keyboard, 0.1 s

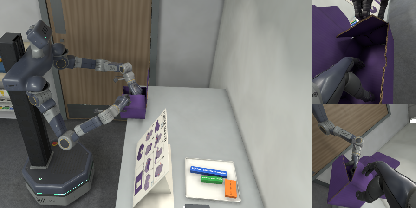R -140 1093 1448, 42 70 58, 18 -68 71, 54, tips 15 12 124, 24 81 125, 6 81 125, -10 40 66, -21 39 59. L -97 1185 1601, 1 100 0, -65 1 76, 85, tips 14 5 124, 23 -95 126, 6 -97 125, -10 -41 60, -22 -40 54. Base. Camera 2001, 2 60 80, 100 -4 0

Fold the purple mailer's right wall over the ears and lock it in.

R> d1 f8 w6 k2 q3 z3 L> x15 thumb 0 1 0
